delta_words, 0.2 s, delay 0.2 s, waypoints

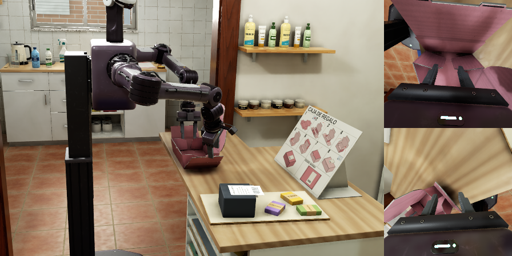R 109 575 1628, 9 89 44, -39 44 -81, 50. L 7 628 1972, 5 97 -23, 97 1 23, 48. Base. Camera 1583, 1 29 96, 100 -4 0

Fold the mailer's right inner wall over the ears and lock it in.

R right 18 down 40 near 20 tipaway 4 ccw 19 tipright 11 L down 6 away 2 tipaway 0 open 1 B500501500
